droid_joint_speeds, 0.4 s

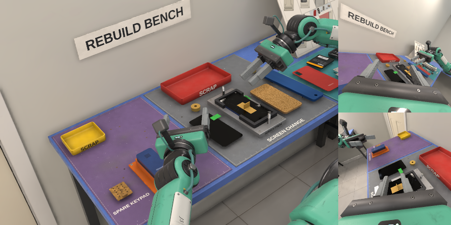R joints 67 38 -62 108 -86 51 -13, 583 1 121, 16 84 -52, 97 -23 -9, 35. L joints -8 80 -3 133 -61 -1 -33, 524 271 150, 75 -66 0, -65 -73 20, 89. Torso joints 479. Base. Camera -119 690 719, 70 -41 -58, -56 -82 -11

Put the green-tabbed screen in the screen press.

[0.01, -0.03, -0.03, -0.03, 0.00, 0.05, -0.05, 0.68, 1.03, 0.17, -1.10, 0.02, 0.78, -0.22, -0.65, 0.19, 0.001, 0.000, 0.000, 0.000]
